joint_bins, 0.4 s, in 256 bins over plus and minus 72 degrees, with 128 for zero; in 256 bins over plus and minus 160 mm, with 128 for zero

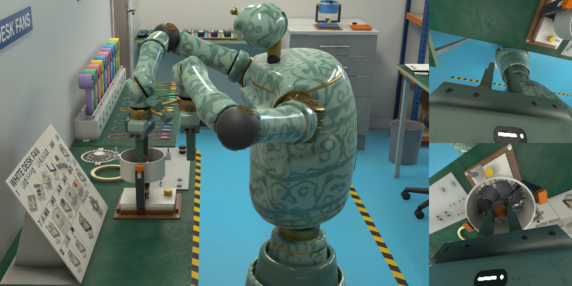R joints 127 14 -116 99 136 -81 119, 480 -39 155, 1 0 -100, 37 93 0, 26. L joints 117 50 -82 131 153 -121 114, 367 184 242, -1 -1 -100, -18 -98 1, 26. Torso joints 245. Base. Camera 577 1683 807, -17 -93 -33, -98 17 1

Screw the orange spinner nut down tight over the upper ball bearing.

138 122 114 127 137 143 184 0 128 128 128 128 128 128 128 61 128 128 128 128
